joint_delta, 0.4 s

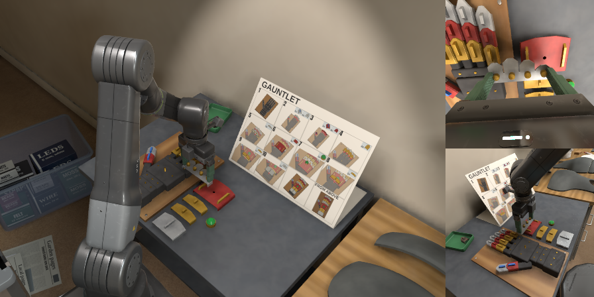R joints -33 39 95 0 46 30, 476 195 70, -1 0 -100, 6 -100 0, 97. Torso joints 446. Base. Camera -113 -556 1057, 49 53 -69, 73 -68 0

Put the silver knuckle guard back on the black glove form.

R415537426505535581490 B500500500
